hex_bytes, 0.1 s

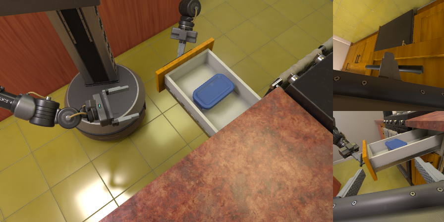R -134 739 400, 92 14 36, 37 -1 -93, 110. L 54 847 687, -19 70 -68, 96 0 -26, 0. Camera 1594, -1 90 44, 100 1 0

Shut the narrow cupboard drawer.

8008008018008008000067748EA8957BD7F27B4FF3
